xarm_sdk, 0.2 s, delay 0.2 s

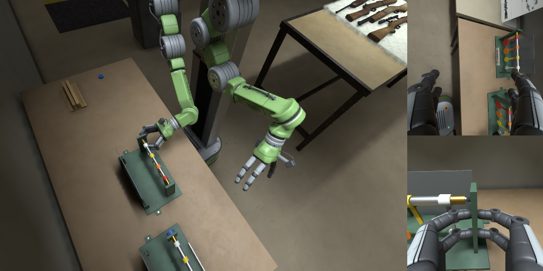R 433 159 83, 97 -9 -23, -9 -100 0, 3, tips 19 -10 130, 18 9 130, -18 9 130, -18 -10 130. L 218 589 260, 43 27 -86, 90 -13 41, 126, tips 18 74 147, 18 -74 147, -18 -74 147, -18 74 147. Base. Camera 578 616 948, -40 -33 -86, -78 62 12
right.set_servo_cartesian([432.8, 158.5, 83.2, 179.1, -76.9, -4.1])
right.set_gripper_position(20)
right.move_thumb(19.3, -9.8, 129.6)
right.move_index(18.4, 9.1, 130.1)
right.move_middle(-18.4, 9.3, 130.2)
right.move_ring(-18.4, -9.8, 130.3)
left.set_servo_cartesian([217.7, 588.7, 260.4, 154.4, -17.5, 90.0])
left.set_gripper_position(850)
left.move_thumb(18.4, 74.0, 146.6)
left.move_index(18.4, -74.1, 146.5)
left.move_middle(-18.4, -74.1, 146.5)
left.move_ring(-18.4, 74.1, 146.5)
base.move(0.0, 0.0, 0.0)

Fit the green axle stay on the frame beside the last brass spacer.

right.set_servo_cartesian([433.9, 170.1, 82.5, 179.2, -76.9, -4.3])
right.set_gripper_position(0)
right.move_thumb(18.3, -1.8, 124.6)
right.move_index(18.4, -6.9, 120.1)
right.move_middle(-18.4, -6.7, 119.2)
right.move_ring(-18.4, 7.2, 118.3)
left.set_servo_cartesian([217.7, 588.9, 260.3, 154.4, -17.5, 90.0])
base.move(0.2, 0.0, 0.0)
